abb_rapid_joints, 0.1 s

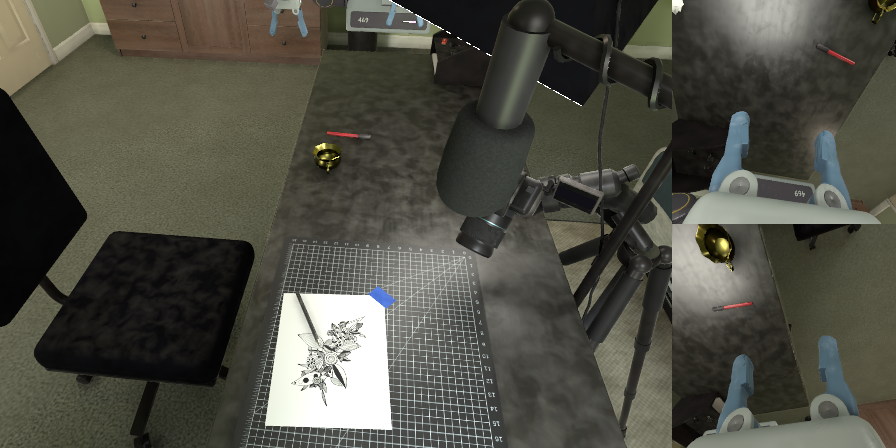R joints 154 6 1 77 24 -76 -24, 445 -279 312, 0 0 -100, 0 -100 0, 72. L joints 152 -4 54 77 69 -69 -17, 366 41 322, 0 0 -100, 0 -100 0, 72. Torso joints 472. Base. Camera 1660 -26 770, -71 -7 -70, -10 99 0
T_ROB_R: MoveAbsJ [154.0,5.6,1.2,76.9,23.7,-76.1,-24.4], vmax, fine, tool0;
T_ROB_R: g_MoveTo 72.0;
T_ROB_L: MoveAbsJ [152.4,-4.2,53.5,77.3,69.5,-69.1,-17.1], vmax, fine, tool0;
T_ROB_L: g_MoveTo 72.0;
Set_torso [471.8];
Set_base [0.0,0.0,0.0];

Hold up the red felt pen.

T_ROB_R: g_MoveTo 46.0;
T_ROB_L: g_MoveTo 40.0;
